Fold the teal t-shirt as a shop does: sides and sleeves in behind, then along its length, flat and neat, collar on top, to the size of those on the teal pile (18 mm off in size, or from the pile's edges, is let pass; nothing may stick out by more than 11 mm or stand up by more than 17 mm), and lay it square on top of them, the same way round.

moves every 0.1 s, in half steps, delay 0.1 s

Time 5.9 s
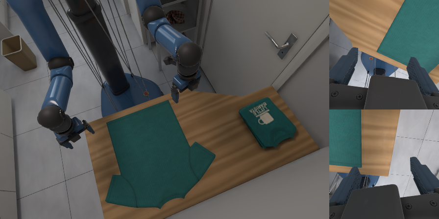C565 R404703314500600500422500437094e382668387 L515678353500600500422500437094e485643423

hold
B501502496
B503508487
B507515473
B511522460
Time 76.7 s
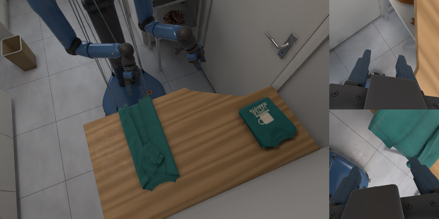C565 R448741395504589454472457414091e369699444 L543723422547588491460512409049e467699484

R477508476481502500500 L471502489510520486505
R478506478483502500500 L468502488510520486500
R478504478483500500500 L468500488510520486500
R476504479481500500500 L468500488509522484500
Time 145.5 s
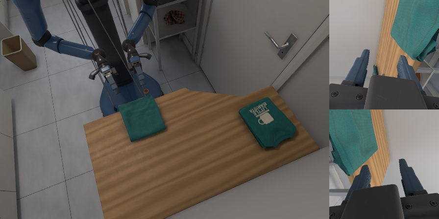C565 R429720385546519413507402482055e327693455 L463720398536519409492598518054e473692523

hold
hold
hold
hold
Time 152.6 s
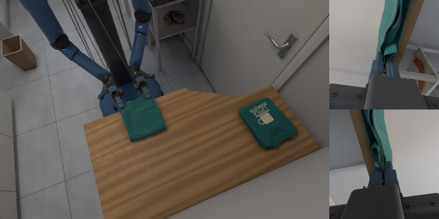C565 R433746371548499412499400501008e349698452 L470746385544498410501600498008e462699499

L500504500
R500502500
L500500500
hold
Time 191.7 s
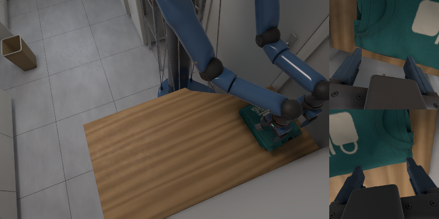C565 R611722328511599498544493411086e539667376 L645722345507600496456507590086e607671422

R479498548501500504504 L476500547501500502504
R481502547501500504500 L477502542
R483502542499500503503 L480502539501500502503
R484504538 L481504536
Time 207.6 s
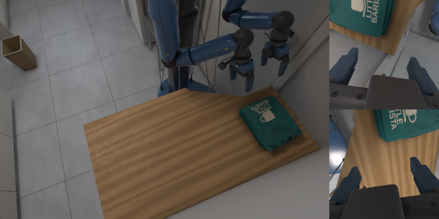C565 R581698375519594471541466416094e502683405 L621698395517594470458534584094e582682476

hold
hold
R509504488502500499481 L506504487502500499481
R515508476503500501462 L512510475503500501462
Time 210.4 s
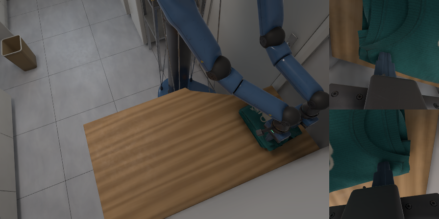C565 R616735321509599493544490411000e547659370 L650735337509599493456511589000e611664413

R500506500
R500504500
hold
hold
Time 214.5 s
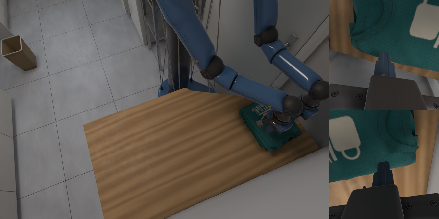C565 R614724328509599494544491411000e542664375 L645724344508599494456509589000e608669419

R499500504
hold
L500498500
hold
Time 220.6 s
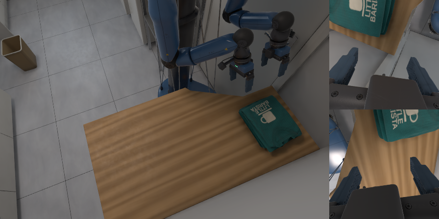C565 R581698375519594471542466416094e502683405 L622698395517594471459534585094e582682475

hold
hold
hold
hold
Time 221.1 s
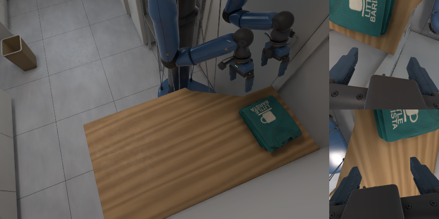C565 R581698375519594471542466416094e502683405 L621698395517594471459534585094e582682475

done
